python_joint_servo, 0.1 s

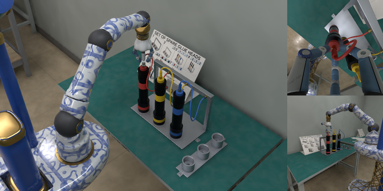R joints -19 42 -2 65 1 71 89, 613 182 1073, 4 1 -100, 32 -95 0, 27, tips 0 -22 147, 19 11 146, -18 11 146. Torso joints 598. Base. Camera -321 -867 2132, 49 55 -68, 74 -67 0
arm.servo_j([-0.338, 0.729, -0.034, 1.138, 0.020, 1.235, 1.556])
arm.gripper.move(0.027)
arm.move_thumb(0.000, -0.022, 0.147)
arm.move_index(0.019, 0.011, 0.146)
arm.move_middle(-0.018, 0.011, 0.146)
torso.move(0.598)
base.move(0.000, 0.000, 0.000)

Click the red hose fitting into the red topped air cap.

arm.servo_j([-0.336, 0.779, -0.033, 1.058, 0.020, 1.316, 1.556])
arm.gripper.move(0.028)
arm.move_index(0.020, 0.011, 0.147)
